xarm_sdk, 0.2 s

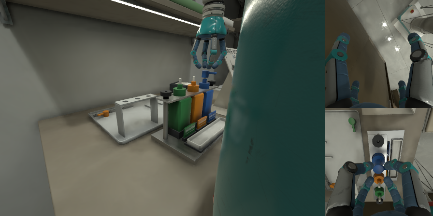R 225 -535 204, 0 2 -100, -48 88 1, 32, tips 0 -22 123, 23 0 123, 0 23 123, -23 0 123. L 359 397 278, 0 0 -100, 0 -100 0, 126, tips 0 73 123, 73 0 123, 0 -73 123, -73 0 123. Base. Head -60 20. Camera 123 -80 222, 47 -81 -35, -86 -51 0
right.set_servo_cartesian([224.9, -534.9, 204.3, 179.3, 0.6, -151.3])
right.set_gripper_position(213)
right.move_thumb(0.0, -22.4, 122.8)
right.move_index(23.0, 0.0, 122.7)
right.move_middle(0.0, 22.6, 122.8)
right.move_ring(-22.8, 0.0, 123.0)
left.set_servo_cartesian([358.5, 397.1, 277.9, 180.0, 0.1, -0.1])
left.set_gripper_position(850)
left.move_thumb(0.0, 72.7, 123.1)
left.move_index(72.8, 0.0, 123.1)
left.move_middle(0.0, -72.8, 123.1)
left.move_ring(-72.8, 0.0, 123.1)
base.move(0.0, 0.0, 0.0)
head.move(-59.5, 20.5)

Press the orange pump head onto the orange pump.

right.set_servo_cartesian([228.2, -535.5, 207.7, 179.2, 1.1, -151.1])
right.set_gripper_position(272)
right.move_thumb(0.0, -28.4, 122.7)
right.move_index(28.5, 0.0, 122.7)
right.move_middle(0.0, 28.6, 122.8)
right.move_ring(-28.3, 0.0, 123.0)
left.set_servo_cartesian([358.3, 397.2, 277.9, 180.0, 0.2, -0.1])
base.move(-0.1, 0.0, 0.0)
